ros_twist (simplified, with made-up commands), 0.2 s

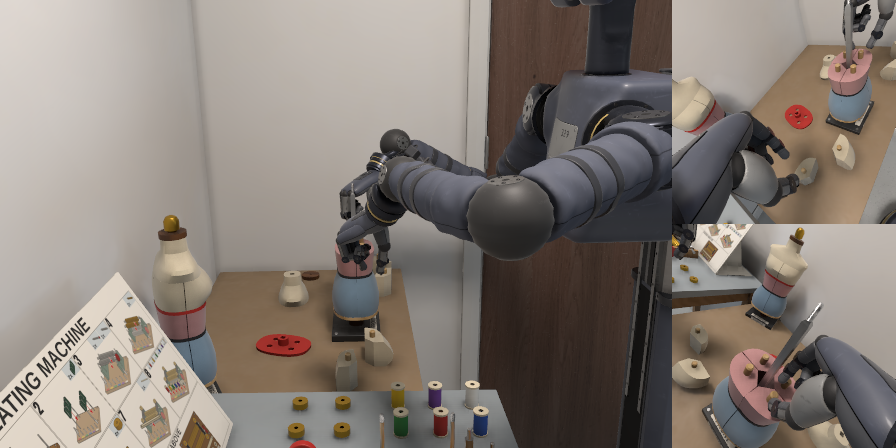R 476 -265 238, 3 25 -97, 87 47 15, 11, tips 15 28 125, 15 65 126, 7 43 74, -10 40 66, -21 39 59. L 460 41 262, -15 -21 -97, -82 57 0, 10, tips 14 -29 124, 15 -66 126, 6 -44 74, -10 -40 66, -21 -39 60. Base. Camera 488 1152 680, 3 -96 -29, -100 -2 -3

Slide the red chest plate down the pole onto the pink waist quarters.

right_twist: {linear: {x: 0.001, y: -0.008, z: 0.027}, angular: {x: 0.00, y: 0.00, z: -0.02}}
right_gripper: {position: 0.011}
right_thumb: {thumb_x: 0.000, thumb_y: 0.000, thumb_z: 0.000}
right_index: {index_x: 0.000, index_y: 0.000, index_z: 0.000}
right_middle: {middle_x: 0.000, middle_y: 0.000, middle_z: 0.000}
right_ring: {ring_x: 0.000, ring_y: 0.000, ring_z: 0.000}
right_little: {little_x: 0.000, little_y: 0.000, little_z: 0.000}
left_twist: {linear: {x: 0.000, y: 0.000, z: 0.000}, angular: {x: 0.00, y: 0.00, z: 0.00}}
left_gripper: {position: 0.010}
left_thumb: {thumb_x: 0.000, thumb_y: 0.000, thumb_z: 0.000}
left_index: {index_x: 0.000, index_y: 0.000, index_z: 0.000}
left_middle: {middle_x: 0.000, middle_y: 0.000, middle_z: 0.000}
left_ring: {ring_x: 0.000, ring_y: 0.000, ring_z: 0.000}
left_little: {little_x: 0.000, little_y: 0.000, little_z: 0.000}
cmd_vel: {linear: {x: 0.000, y: 0.000}, angular: {z: 0.00}}
